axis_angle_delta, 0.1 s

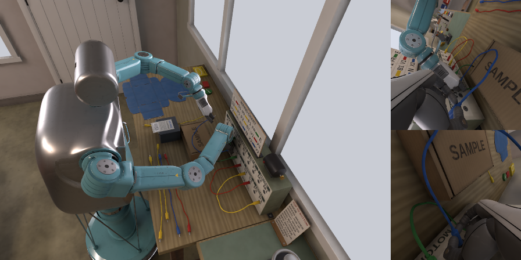R 633 -7 816, 46 -31 -83, 0 94 -35, 0, tips 19 36 105, 19 57 107, 7 44 65. L 566 148 914, 38 5 -92, -13 99 0, 1, tips 18 -36 106, 18 -59 108, 6 -46 62. Base. Camera 203 -693 1800, 22 65 -73, 96 -29 3

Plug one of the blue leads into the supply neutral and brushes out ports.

right position: 0.0 -0.1 0.0; rotation: -0.01 0.91 -0.42 0.5; gripper: 1.2; thumb: -0.2 -0.8 0.2; index: -0.2 1.0 0.1; middle: 0.0 0.1 0.7
left position: 0.1 0.0 -0.1; rotation: 0.14 0.99 -0.02 0.1; gripper: 0.0; thumb: 0.0 -0.4 -0.2; index: 0.1 0.5 -0.3; middle: 0.0 0.0 0.0
base: 0.0 0.0 0.0
